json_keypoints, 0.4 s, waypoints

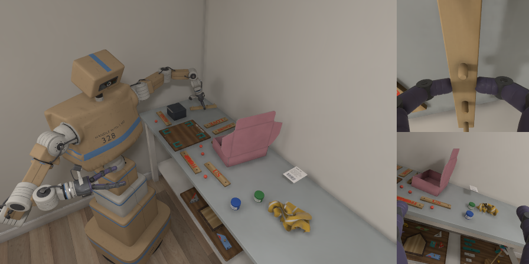R 370 -259 346, 51 86 -7, 83 -46 33, 126, tips 0 -74 146, 0 74 147. L 205 776 55, 24 21 -95, -67 74 -1, 20, tips 0 20 130, 0 -17 130. Base. Camera 920 -647 1030, -37 70 -61, 87 49 3
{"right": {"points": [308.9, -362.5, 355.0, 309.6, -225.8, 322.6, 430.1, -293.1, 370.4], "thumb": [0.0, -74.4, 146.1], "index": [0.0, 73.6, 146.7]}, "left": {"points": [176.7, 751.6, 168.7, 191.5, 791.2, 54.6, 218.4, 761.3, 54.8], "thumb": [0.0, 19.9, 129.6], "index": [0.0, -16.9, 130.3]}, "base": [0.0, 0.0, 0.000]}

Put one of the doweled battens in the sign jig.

{"right": {"points": [309.0, -362.7, 354.8, 309.6, -226.0, 322.5, 430.2, -293.3, 370.2]}, "left": {"points": [161.3, 706.7, 238.0, 180.6, 740.7, 123.9, 197.8, 721.6, 123.9], "thumb": [0.0, 7.6, 123.1], "index": [0.0, 2.3, 119.5]}}
